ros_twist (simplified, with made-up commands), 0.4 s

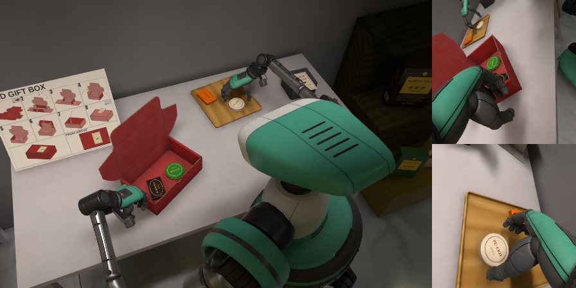R 537 -474 52, 0 0 -100, 77 64 0, 87, tips 15 -4 124, 21 97 125, 4 97 125, -13 98 122, -28 98 106. L 445 192 123, 1 0 -100, -6 100 0, 28, tips 15 -25 124, 21 -68 125, 4 -69 126, -13 -69 122, -27 -70 109. Base. Camera -86 480 1174, 38 -49 -78, -78 -62 1

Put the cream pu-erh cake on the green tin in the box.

right_twist: {linear: {x: 0.000, y: -0.001, z: -0.067}, angular: {x: 0.00, y: 0.00, z: 0.00}}
right_gripper: {position: 0.086}
right_thumb: {thumb_x: 0.000, thumb_y: 0.000, thumb_z: 0.000}
right_index: {index_x: 0.000, index_y: 0.000, index_z: 0.000}
right_middle: {middle_x: 0.000, middle_y: 0.000, middle_z: 0.000}
right_ring: {ring_x: 0.000, ring_y: 0.000, ring_z: 0.000}
right_little: {little_x: 0.000, little_y: 0.000, little_z: 0.000}
left_twist: {linear: {x: 0.000, y: 0.000, z: 0.000}, angular: {x: 0.00, y: 0.00, z: 0.00}}
left_gripper: {position: 0.028}
left_thumb: {thumb_x: 0.000, thumb_y: 0.000, thumb_z: 0.000}
left_index: {index_x: 0.000, index_y: 0.000, index_z: 0.000}
left_middle: {middle_x: 0.000, middle_y: 0.000, middle_z: 0.000}
left_ring: {ring_x: 0.000, ring_y: 0.000, ring_z: 0.000}
left_little: {little_x: 0.000, little_y: 0.000, little_z: 0.000}
cmd_vel: {linear: {x: 0.000, y: 0.000}, angular: {z: 0.000}}
